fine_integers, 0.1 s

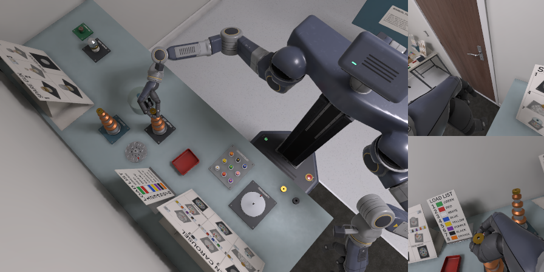R 475 -492 194, 27 80 -54, 95 -32 -1, 0, tips 16 39 122, 18 50 122, 6 48 64, -10 41 57, -22 41 52. L 444 289 325, 29 -18 -94, -54 -84 0, 32, tips 16 -14 124, 15 -79 125, 6 -43 74, -10 -40 66, -21 -39 59. Base. Camera 671 -17 1300, -23 -24 -94, -71 70 0
47543,-49243,19402,-19176,-13676,-10360,0,1560,3866,12245,1769,4963,12199,630,4843,6424,-996,4136,5688,-2152,4056,5186,44368,28929,32481,28798,-8504,5140,3244,1551,-1384,12399,1463,-7908,12519,604,-4346,7423,-978,-4017,6605,-2128,-3867,5938,0,0,0

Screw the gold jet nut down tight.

47610,-49443,19615,-20484,-12374,-11220,0,2005,7371,10321,2336,2152,10426,648,4624,6486,-1057,4182,5599,-2146,4135,5072,44271,28956,32508,28784,-8498,5162,3223,1557,-1392,12400,1456,-7923,12520,616,-4329,7367,-984,-4018,6590,-2065,-3903,5934,11,-8,-1
